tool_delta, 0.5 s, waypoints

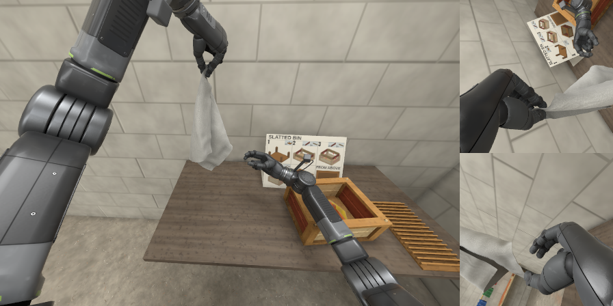R 75 375 475, -96 -23 -18, -19 1 98, 30, tips 15 24 124, 23 69 125, 6 69 125, -10 40 66, -21 39 60. L -64 61 476, -26 78 57, -96 -20 -17, 0, tips 15 -39 125, 24 -51 126, 2 -47 125, -10 -43 56, -22 -42 51. Base. Head 3 35. Camera 673, 0 58 81, 100 0 0

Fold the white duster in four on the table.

R438516549497526497501t500500500i500500501m500500500r500500499l500500500 L500501501t502477491i496513495m503509495r500500500l500500500 B500500500 E501500
